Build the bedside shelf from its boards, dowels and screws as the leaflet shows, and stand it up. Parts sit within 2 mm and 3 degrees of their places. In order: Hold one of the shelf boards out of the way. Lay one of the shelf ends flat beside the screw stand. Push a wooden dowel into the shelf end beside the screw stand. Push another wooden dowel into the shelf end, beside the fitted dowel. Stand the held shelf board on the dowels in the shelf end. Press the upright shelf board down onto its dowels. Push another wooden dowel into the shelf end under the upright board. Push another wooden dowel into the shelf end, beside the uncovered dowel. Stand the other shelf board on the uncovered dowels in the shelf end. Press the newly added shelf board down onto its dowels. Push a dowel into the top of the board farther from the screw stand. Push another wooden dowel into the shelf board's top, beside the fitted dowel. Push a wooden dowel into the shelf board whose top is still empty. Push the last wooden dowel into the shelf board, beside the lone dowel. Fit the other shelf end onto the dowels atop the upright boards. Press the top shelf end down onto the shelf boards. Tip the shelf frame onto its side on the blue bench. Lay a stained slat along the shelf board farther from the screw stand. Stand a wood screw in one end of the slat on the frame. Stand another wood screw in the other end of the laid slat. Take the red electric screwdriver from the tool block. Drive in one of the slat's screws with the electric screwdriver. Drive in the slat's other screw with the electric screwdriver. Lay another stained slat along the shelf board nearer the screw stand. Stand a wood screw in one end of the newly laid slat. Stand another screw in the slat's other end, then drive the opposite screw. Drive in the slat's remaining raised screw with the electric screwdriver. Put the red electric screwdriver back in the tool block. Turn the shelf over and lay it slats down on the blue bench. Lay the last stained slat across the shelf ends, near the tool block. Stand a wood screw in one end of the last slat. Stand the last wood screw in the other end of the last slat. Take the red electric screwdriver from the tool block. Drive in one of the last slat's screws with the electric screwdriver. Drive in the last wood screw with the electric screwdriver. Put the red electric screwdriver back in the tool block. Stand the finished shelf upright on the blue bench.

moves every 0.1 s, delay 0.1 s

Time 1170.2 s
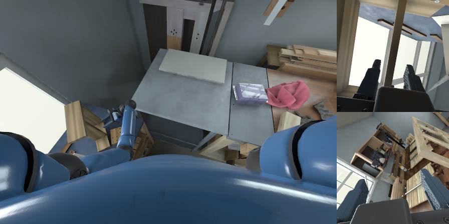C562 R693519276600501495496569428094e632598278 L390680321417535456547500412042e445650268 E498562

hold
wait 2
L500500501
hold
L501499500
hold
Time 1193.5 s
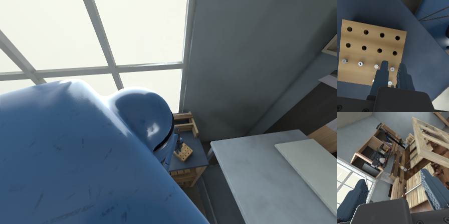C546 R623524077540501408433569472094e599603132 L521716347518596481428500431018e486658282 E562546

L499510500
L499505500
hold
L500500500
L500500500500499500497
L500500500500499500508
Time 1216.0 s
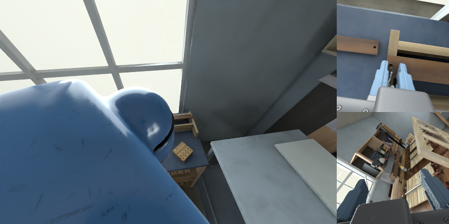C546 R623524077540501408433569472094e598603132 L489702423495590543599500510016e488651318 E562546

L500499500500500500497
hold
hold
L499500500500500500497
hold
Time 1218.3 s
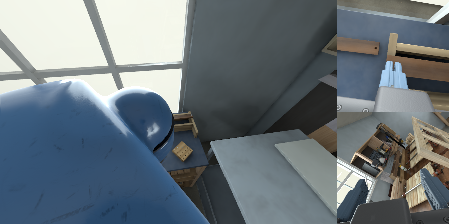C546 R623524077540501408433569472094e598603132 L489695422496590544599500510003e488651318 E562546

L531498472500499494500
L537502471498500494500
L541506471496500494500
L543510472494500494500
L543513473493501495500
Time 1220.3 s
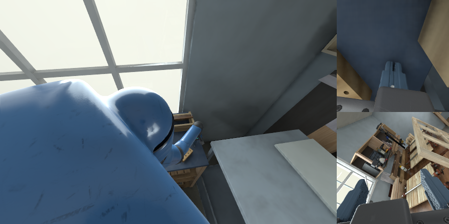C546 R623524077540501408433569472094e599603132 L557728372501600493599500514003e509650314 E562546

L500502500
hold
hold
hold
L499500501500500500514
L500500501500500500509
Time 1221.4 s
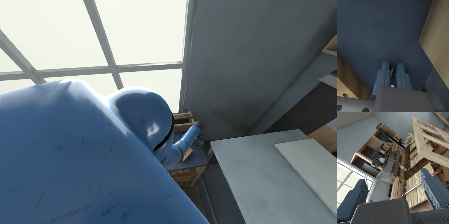C546 R623524077540501408433569472094e598603132 L557729372501600493599500514012e509649314 E562546

L500493500
L500486500
L499483500
L499484500
L500491500
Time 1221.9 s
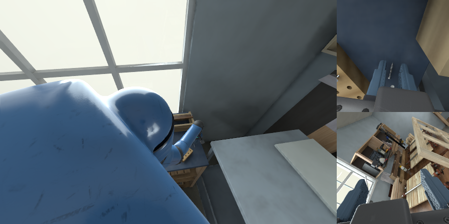C546 R623524077540501408433569472094e598603132 L557723372501600493599500514024e509650313 E562546

L500497500
hold
hold
L499500499502505501500
L497500497504510501500
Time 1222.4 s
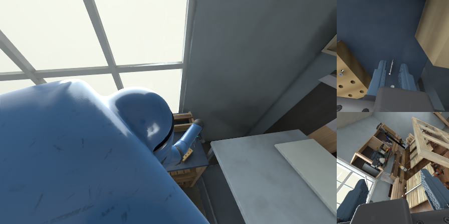C546 R623524077540501408433569472094e598603132 L556721372501600493599500513024e508650313 E562546

L497500496506513501500
L496500497507515502500
L496499497507516502500
L496498497506516503500
L496498497506516503500
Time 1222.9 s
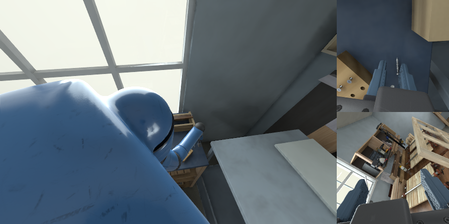C546 R623524077540501408433569472094e598603132 L554721370497600505599504486024e506653307 E562546

L495499497506517503500
L495498497507517504500
L496497497507516505500
L496497497506516505500
L496497498505517505500
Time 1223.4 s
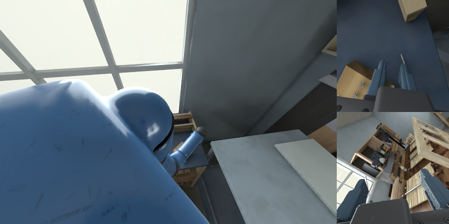C546 R623524077540501408433569472094e599603132 L552720368493598519589515457024e502655300 E562546

L496497498505517506500
L496497498505516506500
L497498498505516506500
L497497499505516507500
L497497499505516507500
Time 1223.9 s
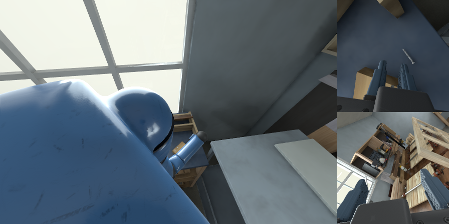C546 R623524077540501408433569472094e598603132 L550718367490595531568529433024e498656295 E562546

L497497499504516507500
L497497499504516508500
L498497499505515508500
L498497499504515509500
L498497500504515509500
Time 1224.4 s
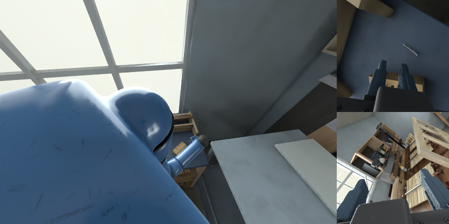C546 R623524077540501408433569472094e598603132 L549716367487589543536545418024e495657291 E562546

L499498500504515509500
L499498500503515509500
L499498499503515510500
L500498499503515510500
L500499500503515510500
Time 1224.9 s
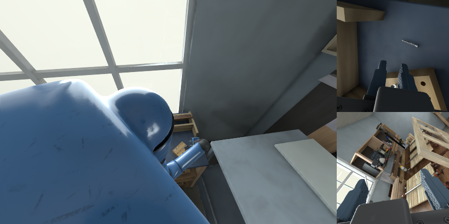C546 R623524077540501408433569472094e598603132 L548715366486584552505553416024e493657289 E562546

L500499501503515510500
L501499500503514511500
L501499500503514511500
L502499500503514511500
L502500500502514512500
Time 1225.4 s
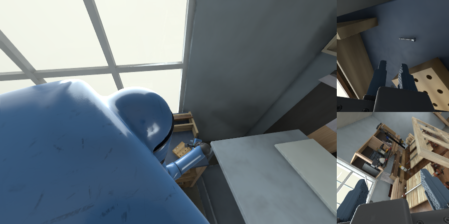C546 R623524077540501408433569472094e598603132 L549715367485578561471555422024e492658287 E562546

L502500500502514512500
L503500500502513512500
L503501500502513512500
L503501501502513512500
L503502500502513512500
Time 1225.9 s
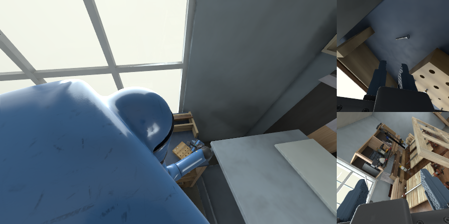C546 R623524077540501408433569472094e598603132 L550715367484572568439547436024e492658287 E562546

L504501500502513512500
L505501500502513513500
L505502499502513513500
L505502499502513513500
L505503500502512513500
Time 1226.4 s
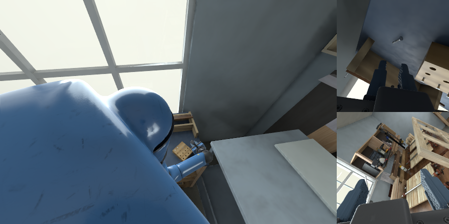C546 R623524077540501408433569472094e598603132 L553716366485565575416531456024e493658287 E562546

L506503500502512513500
L506503499502512512500
L506503499501511512500
L506502499501510512500
L505502499501508510500
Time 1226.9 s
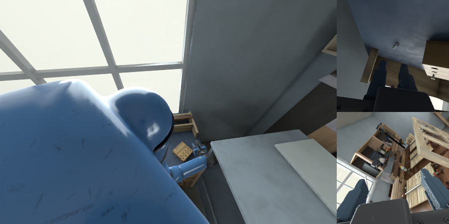C546 R623524077540501408433569472094e598603132 L556718366487559580403509478024e495657288 E562546

L504503499501507508500
hold
hold
L500499500500500500500
hold
L500501500
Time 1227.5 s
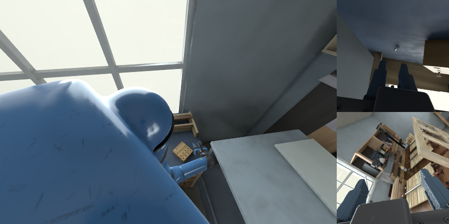C546 R623524077540501408433569472094e598603132 L558719366488557581401500486024e496657288 E562546

L499505500
L499510500
L499511500
L500511500499501500500
L500509500
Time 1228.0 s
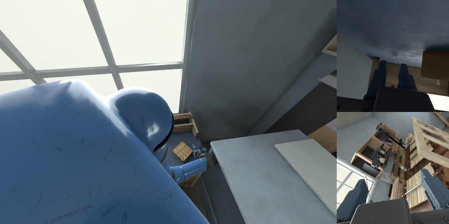C546 R623524077540501408433569472094e598603132 L557723366488557581401500486024e497657288 E562546

L499506500
L500504500
L500504500
hold
hold
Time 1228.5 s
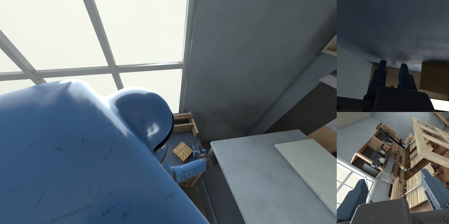C546 R623524077540501408433569472094e598603132 L557726366489558581401500486024e498657289 E562546

L500500500500500500497
L499500500500500500496
L500499500500500500508
hold
L500500500
L499500500500500500497
hold
L500500500
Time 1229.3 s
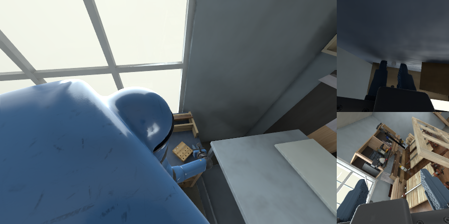C546 R623524077540501408433569472094e598603132 L557726366489558581401500486022e498657289 E562546

hold
L500500500500500500497
hold
L500500500500500500497
hold
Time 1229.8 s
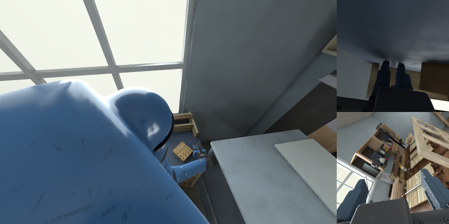C546 R623524077540501408433569472094e598603132 L557726366489558581401500486014e498657289 E562546

L500499500500500500497
hold
hold
L500499500
L500491500
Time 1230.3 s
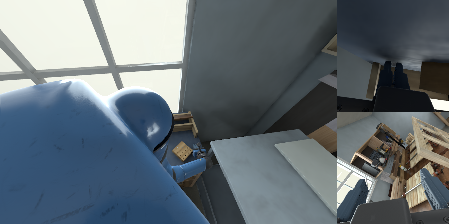C546 R623524077540501408433569472094e598603132 L557726366489558581401500486007e498657289 E562546

L499481500
L499477500
L500479500
L500488500
hold
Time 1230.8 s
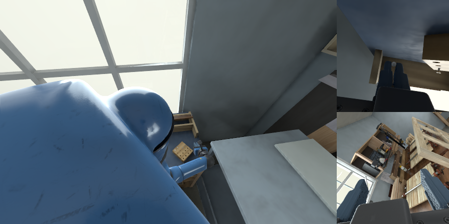C546 R623524077540501408433569472094e599603132 L558716366489558581401500486007e495657288 E562546

L500499501
hold
L500499501500499499500
L498497502500496496500
L495494504499492492500
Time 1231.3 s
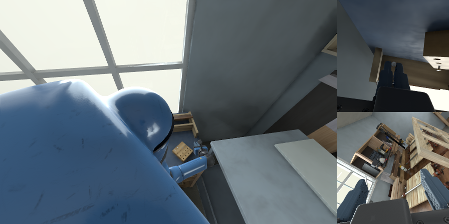C546 R623524077540501408433569472094e598603132 L557716366488558581401501485007e494657287 E562546

L493492506499490490500
L492491507499489489500
L492491508498488488500
L492491509498487487500
L491490509498486487500
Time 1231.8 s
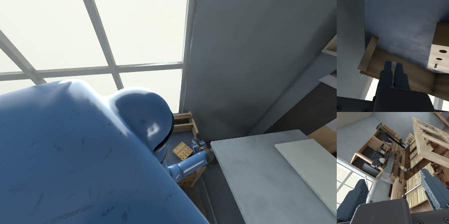C546 R623524077540501408433569472094e598603132 L553711370485563576409521465007e494657288 E562546

L490490509498487488500
L490490509498487488500
L489490509497486488500
L488490510497487488500
L488490511497487488500
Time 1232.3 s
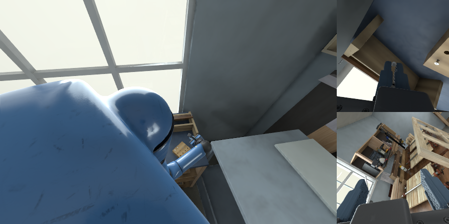C546 R623524077540501408433569472094e598603132 L547705376482571568431540440007e493657289 E562546

L487490511496487488500
L487489512496487487500
L486490512496487487500
L486490513496488488500
L484489514496488488500
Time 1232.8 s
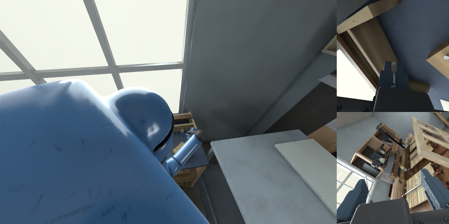C546 R623524077540501408433569472094e598603132 L540700382485580559456548424007e493657290 E562546

L483488515495488487500
L482488517495489486500
L479488520495489486500
L476487523494490486500
L474487525494492485500
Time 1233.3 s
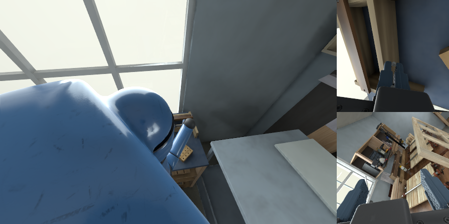C546 R623524077540501408433569472094e598603132 L530694391495588548487547413007e493657295 E562546

L470487528494493485500
L466488530494494485500
L463491531495496485500
L461494531495498486500
L460497530494499486500
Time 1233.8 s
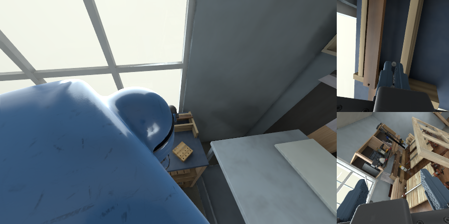C546 R623524077540501408433569472094e598603132 L511688408517591538509537408007e491655307 E562546

L460501528493499487500
L461506525491499487500
L464510521490499487500
L471512515489499488500
L479512509489499490500
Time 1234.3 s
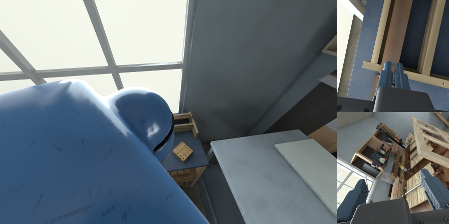C546 R623524077540501408433569472094e599603132 L491691421540588523518517403007e481647327 E562546

L487509504490499493500
L492507500491499495500
L496504499495499497500
hold
hold
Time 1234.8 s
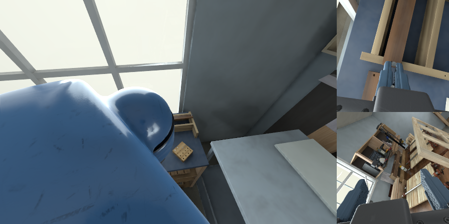C546 R623524077540501408433569472094e599603132 L485695423550586511521500402007e474638339 E562546

L501502500
L501505501499500501500
L501504501
hold
L500502500
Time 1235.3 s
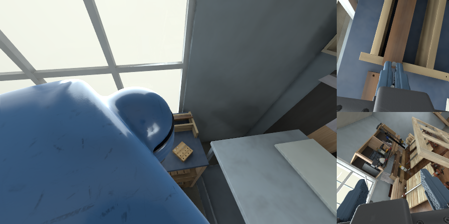C546 R623524077540501408433569472094e598603132 L485696423550586510521500402007e474638340 E562546

L500504500
L500504500
L500504500
hold
hold
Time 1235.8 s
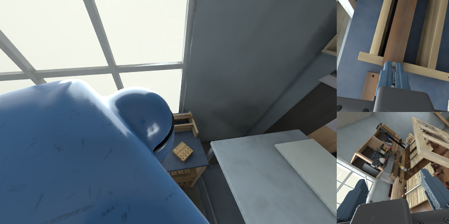C546 R623524077540501408433569472094e598603132 L486698423550586510521500402007e474637340 E562546

L499500500
hold
hold
hold
L500501500
L500502500
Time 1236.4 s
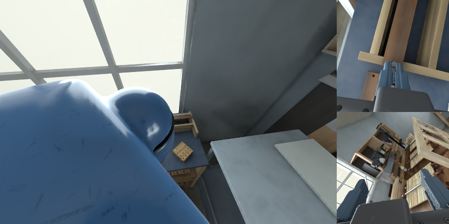C546 R623524077540501408433569472094e598603132 L485699423549586510521500402007e474637340 E562546

L501502499
hold
L500500499
L500500498
L500500499
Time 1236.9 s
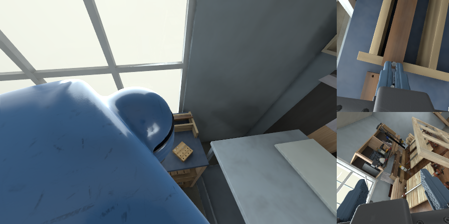C546 R623524077540501408433569472094e598603132 L486699423549586510521500402007e474638340 E562546

L500501501
L500502501
L500502500500500500511
hold
hold
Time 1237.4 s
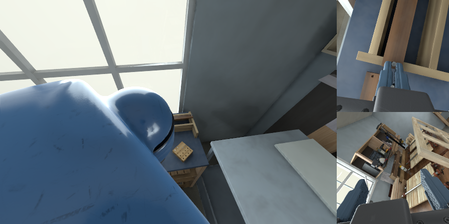C546 R623524077540501408433569472094e598603132 L486700423549586510521500402007e474637340 E562546

hold
hold
hold
L500499500
L500491500
L500485500
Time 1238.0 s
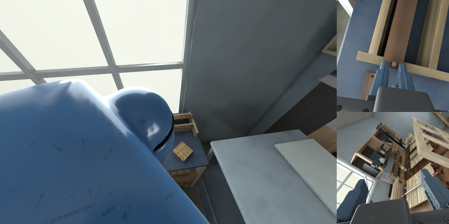C546 R623524077540501408433569472094e598603132 L486699423549586510521500402018e474638340 E562546

L500489500
L500496499
hold
hold
L493500500498495501540
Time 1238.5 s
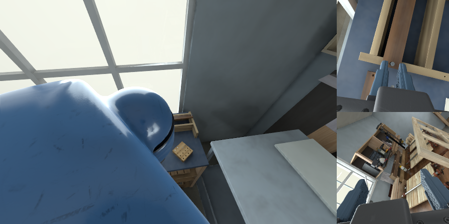C546 R623524077540501408433569472094e598603132 L486696423549586510521500402018e474638339 E562546

L486500499495490502540
L482500497494487503540
L480499497494485504540
L479499497493484504500
L478498497493483504500
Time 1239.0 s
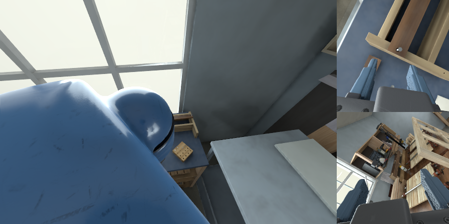C546 R623524077540501408433569472094e599603132 L477696422542590512542492410061e473639337 E562546

L478498496494483504500
L478498496494483504500
L479498495494483504500
L479498495495483504500
L478498494495482504500
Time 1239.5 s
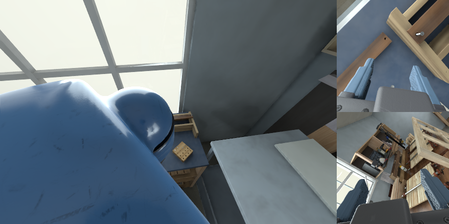C546 R623524077540501408433569472094e598603132 L465694419531594513570487430065e471640335 E562546

L479497494495482504500
L479497494495483504500
L479496494496483504500
L479496494497482503500
L480496493497482503500
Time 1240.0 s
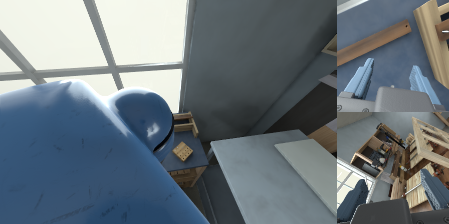C546 R623524077540501408433569472094e598603132 L453693416519597514591488459065e469641333 E562546

L480496492496482504500
L480496492497482504500
L480496493498482503500
L481495493498482503500
L482495492498483503500
